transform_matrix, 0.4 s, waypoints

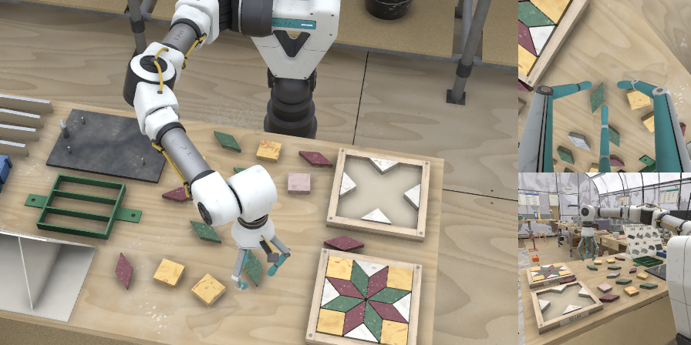R 699 -20 68, 1 0 -100, 11 -99 0, 58, tips 0 -36 200, 30 18 200, -30 18 200. Base. Camera 1487 98 1446, -61 -8 -79, -12 99 -1
matrix: 0.994 0.111 0.011 0.699 0.111 -0.994 -0.002 -0.020 0.011 0.003 -1.000 0.068; gripper: 0.058; thumb: 0.000 -0.036 0.200; index: 0.030 0.018 0.200; middle: -0.030 0.018 0.200
base: 0.000 0.000 0.000

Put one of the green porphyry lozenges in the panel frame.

matrix: 0.991 0.133 0.000 0.663 0.133 -0.991 -0.002 -0.033 0.000 0.002 -1.000 0.042; index: 0.031 0.018 0.199; middle: -0.031 0.018 0.200
